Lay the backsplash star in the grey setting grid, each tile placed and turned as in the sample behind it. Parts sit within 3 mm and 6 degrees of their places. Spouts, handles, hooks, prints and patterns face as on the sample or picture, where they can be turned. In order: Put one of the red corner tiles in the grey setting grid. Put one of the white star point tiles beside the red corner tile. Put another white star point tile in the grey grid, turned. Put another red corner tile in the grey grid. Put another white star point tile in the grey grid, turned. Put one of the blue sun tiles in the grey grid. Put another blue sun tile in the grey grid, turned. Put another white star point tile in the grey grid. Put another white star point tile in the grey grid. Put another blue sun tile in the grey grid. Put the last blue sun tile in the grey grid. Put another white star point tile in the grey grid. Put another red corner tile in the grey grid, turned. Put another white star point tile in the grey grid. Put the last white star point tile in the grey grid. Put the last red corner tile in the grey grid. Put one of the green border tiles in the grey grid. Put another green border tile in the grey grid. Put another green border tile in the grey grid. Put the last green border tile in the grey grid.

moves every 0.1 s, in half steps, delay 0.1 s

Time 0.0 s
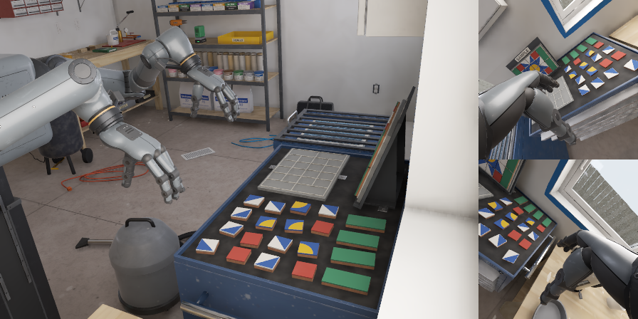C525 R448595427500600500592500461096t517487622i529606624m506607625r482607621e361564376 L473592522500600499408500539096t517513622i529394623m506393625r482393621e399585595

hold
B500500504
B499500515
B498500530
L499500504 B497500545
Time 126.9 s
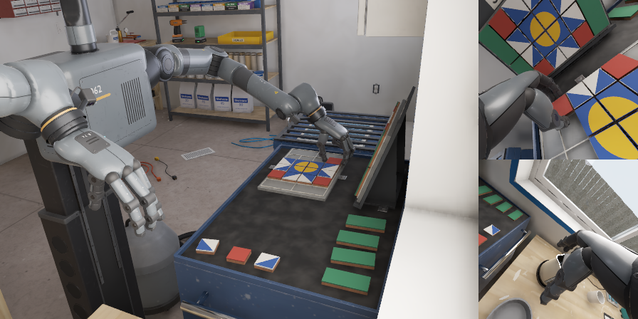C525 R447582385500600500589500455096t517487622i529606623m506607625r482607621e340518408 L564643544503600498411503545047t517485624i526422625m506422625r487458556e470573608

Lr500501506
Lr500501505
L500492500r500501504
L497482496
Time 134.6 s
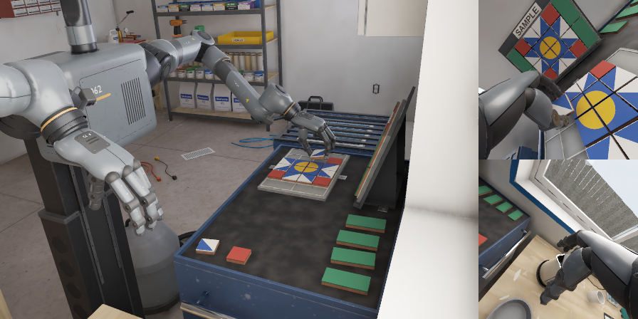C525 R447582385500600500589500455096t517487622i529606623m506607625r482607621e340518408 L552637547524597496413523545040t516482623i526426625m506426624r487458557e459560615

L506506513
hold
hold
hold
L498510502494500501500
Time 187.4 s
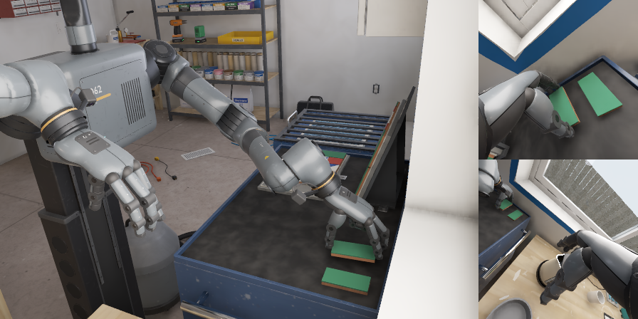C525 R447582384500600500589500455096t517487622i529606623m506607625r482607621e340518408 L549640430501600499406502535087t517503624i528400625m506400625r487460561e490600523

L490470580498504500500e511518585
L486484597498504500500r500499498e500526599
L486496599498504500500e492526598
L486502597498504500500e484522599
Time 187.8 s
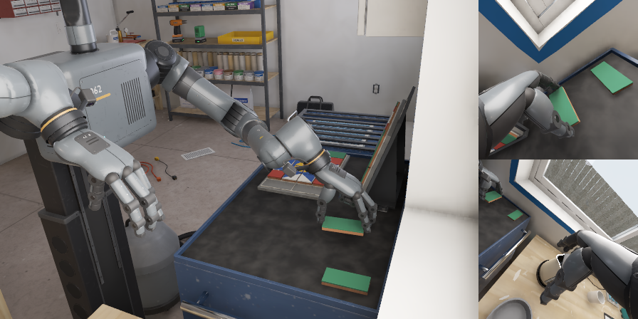C525 R447582385500600500589500455096t517487622i529606623m506607625r482607621e340517408 L547635447502600497407503537087t517503624i528400625m506400624r487459558e491604539

L486502597498504500500m500506500r500499499e480514598
L484504597498504500500e474508599
L484504597498504500500
L486504599498502500500r500499499
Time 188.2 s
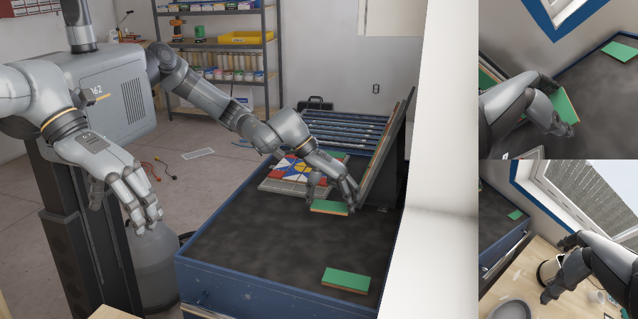C525 R447582384500600500589500455096t517487622i529606623m506607625r482607621e340518408 L543635469502600495408504540087t517503623i528400625m506400624r487458557e486607561

L486502597498502500500
L486502597498504500500
L485504593498504500500
L486506583498504500500
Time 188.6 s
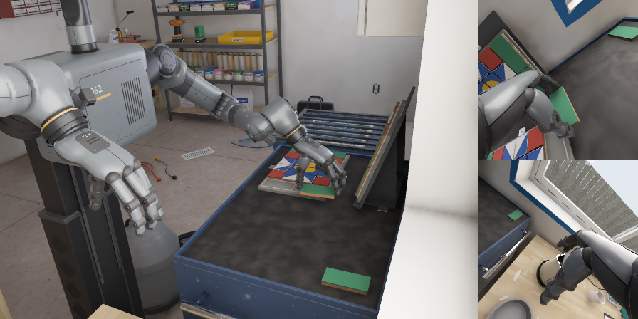C525 R447582385500600500589500455096t517487622i529606623m506607625r482607621e340518408 L540636490502600492409505542087t517503623i528400625m506400624r486457557e477606582

L488508568
L493510550500502500500e474478542
L496510529
L500506512
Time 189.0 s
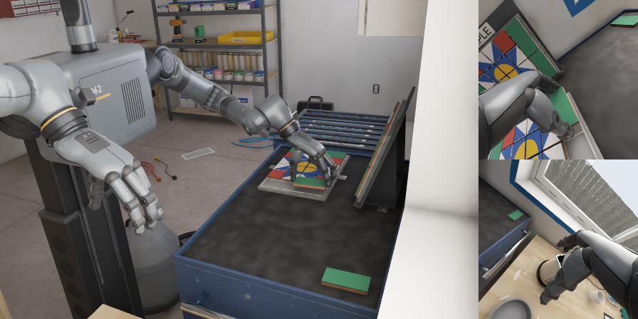C525 R447582385500600500589500455096t517487622i529606623m506607625r482607621e340518408 L538638504502600491410506544087t517503623i528400625m506400624r486457557e468601595

hold
hold
hold
L496508503496500501500
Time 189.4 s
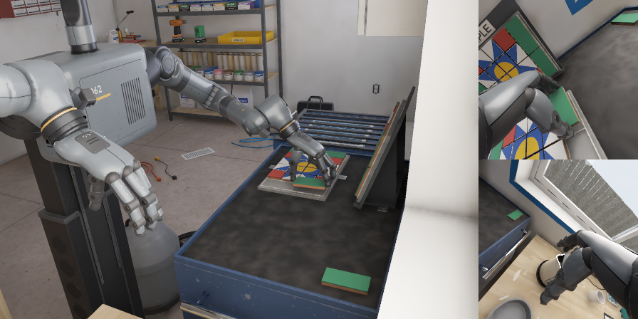C525 R447582384500600500589500455096t517487622i529606623m506607625r482607621e340518408 L538639504502600491410506544087t517503623i528400625m506400624r486457557e467600597

L495518505492500499500
L496520503492500499500
L498514500
L498508502500502500500
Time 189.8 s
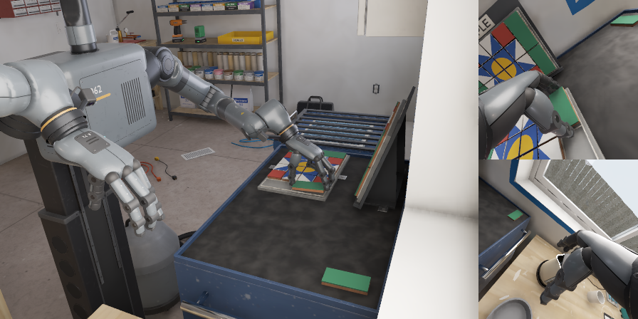C525 R447582385500600500589500455096t517487622i529606623m506607625r482607621e340518408 L537642505502599487410508544087t517503623i528400625m506400624r486457557e464602598

L499502504
L499502504504502499500
L498502502506502499500
L498502498506502501500
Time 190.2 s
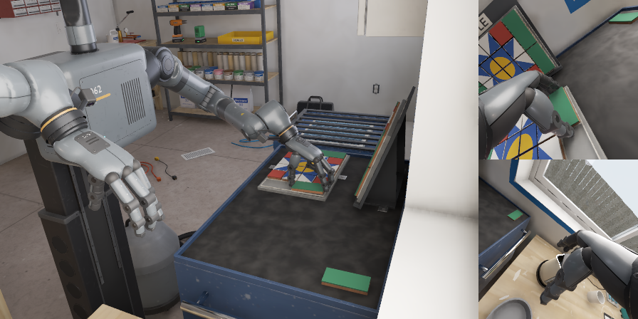C525 R447582384500600500589500455096t517487622i529606623m506607625r482607621e340518408 L537643505502599489411507545087t517503623i528400625m506400624r486457557e464601598

L500504498507500503500
L500502498
L500500500502500500500
L500500500
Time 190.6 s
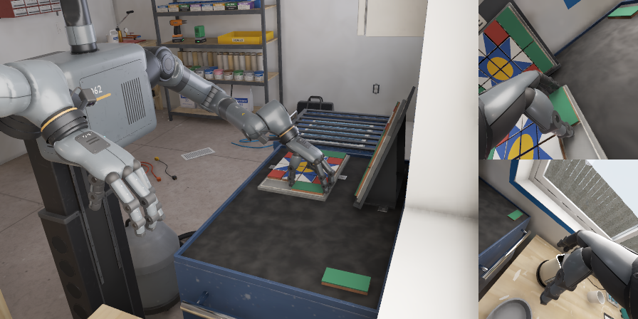C525 R447582384500600500589500455096t517487622i529606623m506607625r482607621e340518408 L537643505501600492411504545087t517503623i528400625m506400624r486457557e466601597

hold
Lt501493501i500504501m500504501
Lt500498500i500501500m500502500
Lt500501500i500499500m500499500
Lt500501500m500499500
Lt500502500i500498500m500498500
Lt500502500i500498499m500497500
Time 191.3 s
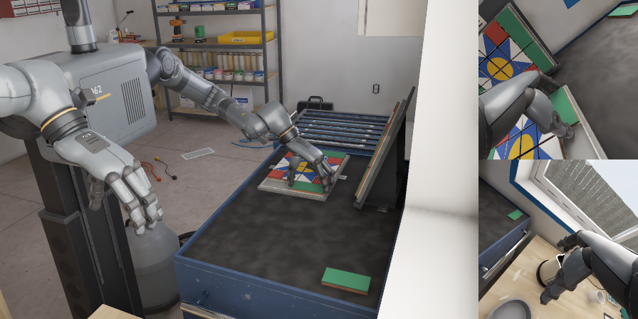C525 R447582384500600500589500455096t517487622i529606623m506607625r482607621e340518408 L537643505501600493411504545090t517505623i529398625m506399624r486457557e466601597

Lt500505500i500497499m500496500r500501502
Lt500505499i500496498m500498500r500501505
Li501495498r500501505
Li500497499r500501506
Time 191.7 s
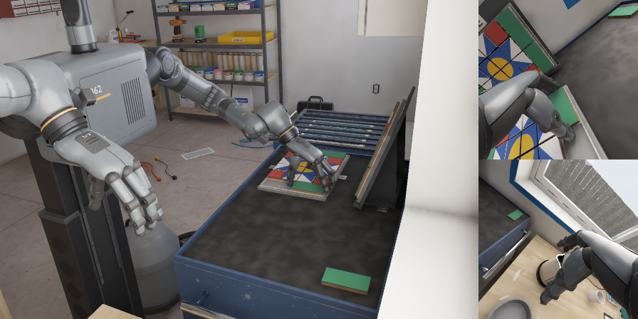C525 R447582384500600500589500455096t517487622i529606623m506607625r482607621e340518408 L537643505501600493411504545096t517509623i529397625m506395624r487458559e466601597

Li500498499r500501505
Lr500501504
hold
Lr500500501
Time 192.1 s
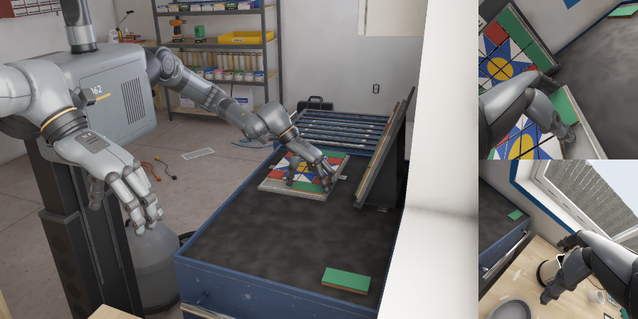C525 R447582384500600500589500455096t517487622i529606623m506607625r482607621e340518408 L537643505501600493411504545096t517511622i529398625m506395624r487460565e466601597

Lr500500501
hold
Li500496498
Li501495498
hold
Li501494498
Li500497499
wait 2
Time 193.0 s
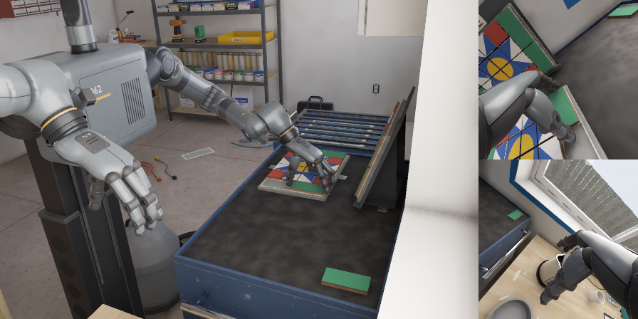C525 R447582384500600500589500455096t517487622i529606623m506607625r482607621e340518408 L537643505501600493411504545096t517511622i529396624m506395624r487460567e466601597

Li500499500
hold
hold
hold
